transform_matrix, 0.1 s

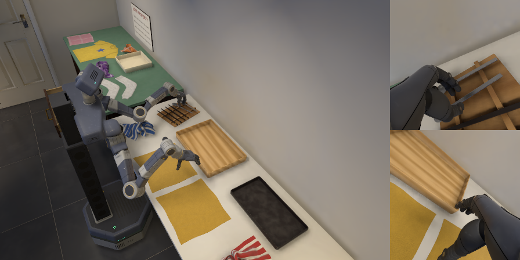R 401 -458 952, 0 0 -100, 100 0 0, 96, tips 15 -12 123, 21 106 124, 4 106 125, -13 107 122, -28 104 102. L 706 188 859, 0 0 -100, -94 -35 0, 21, tips 15 -29 124, 23 -65 126, 6 -65 126, -10 -40 66, -21 -39 60. Base. Camera -98 -1405 2159, 38 65 -66, 87 -50 0
right matrix: 0.000 1.000 -0.002 0.401 1.000 0.000 0.002 -0.458 0.002 -0.002 -1.000 0.952; gripper: 0.096; thumb: 0.015 -0.012 0.123; index: 0.021 0.106 0.124; middle: 0.004 0.106 0.125; ring: -0.013 0.107 0.122; little: -0.028 0.104 0.102
left matrix: 0.350 -0.937 -0.004 0.706 -0.937 -0.350 0.001 0.188 -0.002 0.003 -1.000 0.859; gripper: 0.021; thumb: 0.015 -0.029 0.124; index: 0.023 -0.065 0.126; middle: 0.006 -0.065 0.126; ring: -0.010 -0.040 0.066; little: -0.021 -0.039 0.060
base: 0.000 0.000 0.000

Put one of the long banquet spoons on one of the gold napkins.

right matrix: 0.000 1.000 -0.001 0.401 1.000 0.000 0.001 -0.458 0.001 -0.001 -1.000 0.952
left matrix: 0.350 -0.937 -0.003 0.705 -0.937 -0.350 0.000 0.189 -0.002 0.003 -1.000 0.857; index: 0.023 -0.064 0.125; middle: 0.006 -0.064 0.125; ring: -0.010 -0.041 0.066; little: -0.021 -0.039 0.061
